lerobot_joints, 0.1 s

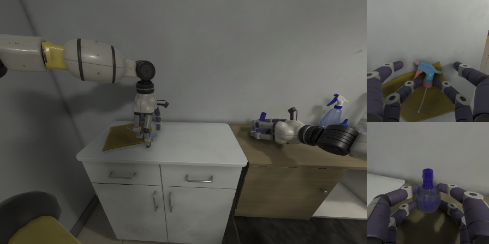R joints 103 36 -106 91 -126 15 -42, 998 -60 41, 70 63 -34, 67 -74 0, 52, tips 29 -38 234, 29 39 234, -29 45 234, -29 -44 234. L joints -33 133 36 100 -57 82 -128, 651 502 28, -4 3 -100, -94 -34 3, 152, tips 30 90 234, 29 -88 234, -29 -26 233, -29 26 233. Torso joints 401. Camera 164 41 430, 80 40 -45, 45 -89 0
{"right_j1.pos": 103.0, "right_j2.pos": 35.5, "right_j3.pos": -106.4, "right_j4.pos": 90.9, "right_j5.pos": -125.9, "right_j6.pos": 15.0, "right_j7.pos": -41.8, "right_grip.pos": 26, "right_thumb_x.pos": 29.5, "right_thumb_y.pos": -38.0, "right_thumb_z.pos": 233.9, "right_index_x.pos": 29.5, "right_index_y.pos": 39.2, "right_index_z.pos": 233.7, "right_middle_x.pos": -29.5, "right_middle_y.pos": 44.7, "right_middle_z.pos": 233.7, "right_ring_x.pos": -29.5, "right_ring_y.pos": -44.0, "right_ring_z.pos": 233.8, "left_j1.pos": -32.8, "left_j2.pos": 132.6, "left_j3.pos": 36.4, "left_j4.pos": 100.5, "left_j5.pos": -57.5, "left_j6.pos": 81.7, "left_j7.pos": -127.5, "left_grip.pos": 75, "left_thumb_x.pos": 29.5, "left_thumb_y.pos": 89.6, "left_thumb_z.pos": 234.3, "left_index_x.pos": 29.5, "left_index_y.pos": -87.7, "left_index_z.pos": 234.2, "left_middle_x.pos": -29.5, "left_middle_y.pos": -26.1, "left_middle_z.pos": 232.7, "left_ring_x.pos": -29.5, "left_ring_y.pos": 25.8, "left_ring_z.pos": 232.6, "t1.pos": 401.1}

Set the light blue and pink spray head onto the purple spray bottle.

{"right_j1.pos": 104.4, "right_j2.pos": 35.4, "right_j3.pos": -107.1, "right_j4.pos": 90.9, "right_j5.pos": -124.1, "right_j6.pos": 14.8, "right_j7.pos": -42.4, "right_grip.pos": 18, "right_thumb_x.pos": 29.5, "right_thumb_y.pos": -26.4, "right_thumb_z.pos": 230.6, "right_index_x.pos": 29.5, "right_index_y.pos": 22.6, "right_index_z.pos": 229.2, "right_middle_x.pos": -29.5, "right_middle_y.pos": 26.8, "right_middle_z.pos": 229.5, "right_ring_x.pos": -29.5, "right_ring_y.pos": -26.4, "right_ring_z.pos": 229.5, "left_j1.pos": -32.1, "left_j2.pos": 132.8, "left_j3.pos": 36.6, "left_j4.pos": 100.0, "left_j5.pos": -57.0, "left_j6.pos": 82.6, "left_j7.pos": -127.8, "left_grip.pos": 75, "left_thumb_x.pos": 29.5, "left_thumb_y.pos": 89.6, "left_thumb_z.pos": 234.4, "left_index_x.pos": 29.5, "left_index_y.pos": -88.1, "left_index_z.pos": 234.2, "left_middle_x.pos": -29.5, "left_middle_y.pos": -13.6, "left_middle_z.pos": 228.1, "left_ring_x.pos": -29.5, "left_ring_y.pos": 13.6, "left_ring_z.pos": 228.1, "t1.pos": 401.2}
